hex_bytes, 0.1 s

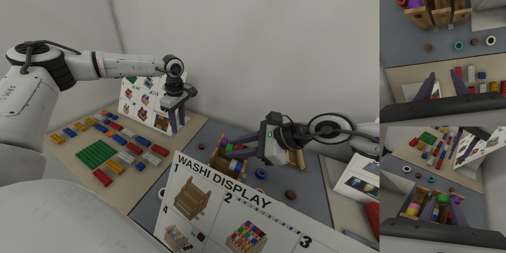R 154 357 308, -52 74 42, 39 -23 89, 41. L -52 367 448, 2 100 3, -52 4 -85, 50. Base. Camera 515, 0 63 77, 100 0 0

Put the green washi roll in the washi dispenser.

83B7D087081A8408D8B3F8008008008008008009C8800800800
